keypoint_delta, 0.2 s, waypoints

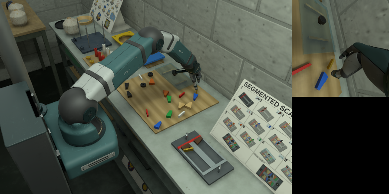R 266 874 1123, 25 96 -11, 35 2 94, 32, tips 15 14 125, 15 80 126, 6 44 74. Base. Camera 939, -1 65 76, 100 2 0

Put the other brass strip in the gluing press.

R501518505500501497503500506t500500500i500501500m500500500 B500500500
